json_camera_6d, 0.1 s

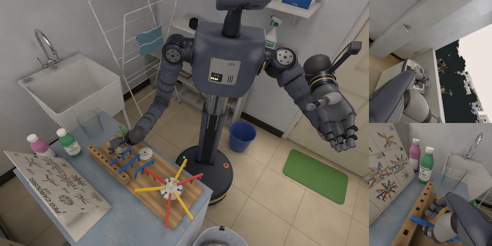R -350 167 1022, -26 83 50, -78 -48 39, 19, tips 15 30 124, 24 64 125, 6 64 125, -10 41 66, -21 39 59. L 334 4 462, -68 52 -51, -67 -72 16, 96, tips 15 12 123, 21 -106 124, 4 -106 125, -13 -107 122, -28 -104 102. Base. Camera 1003, 2 -65 -76
{"right": {"position": [-0.350, 0.167, 1.022], "rotation": [-0.566, 0.294, -0.770, -0.784, -0.481, 0.393], "gripper": 0.019, "thumb": [0.015, 0.030, 0.124], "index": [0.024, 0.064, 0.125], "middle": [0.006, 0.064, 0.125], "ring": [-0.010, 0.041, 0.066], "little": [-0.021, 0.039, 0.059]}, "left": {"position": [0.334, 0.004, 0.462], "rotation": [0.288, -0.455, -0.843, -0.672, -0.723, 0.160], "gripper": 0.096, "thumb": [0.015, 0.012, 0.123], "index": [0.021, -0.106, 0.124], "middle": [0.004, -0.106, 0.125], "ring": [-0.013, -0.107, 0.122], "little": [-0.028, -0.104, 0.102]}, "base": [0.000, 0.000, 0.000]}

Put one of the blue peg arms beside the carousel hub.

{"right": {"position": [-0.350, 0.176, 1.033], "rotation": [-0.566, 0.295, -0.770, -0.784, -0.481, 0.392], "gripper": 0.019, "thumb": [0.014, 0.030, 0.124], "index": [0.023, 0.063, 0.125], "middle": [0.006, 0.064, 0.125], "ring": [-0.010, 0.040, 0.066], "little": [-0.021, 0.039, 0.059]}, "left": {"position": [0.333, 0.004, 0.462], "rotation": [0.288, -0.455, -0.843, -0.672, -0.723, 0.161], "gripper": 0.096, "thumb": [0.015, 0.012, 0.123], "index": [0.021, -0.106, 0.124], "middle": [0.004, -0.106, 0.125], "ring": [-0.013, -0.107, 0.122], "little": [-0.028, -0.104, 0.102]}, "base": [0.000, 0.000, 0.000]}
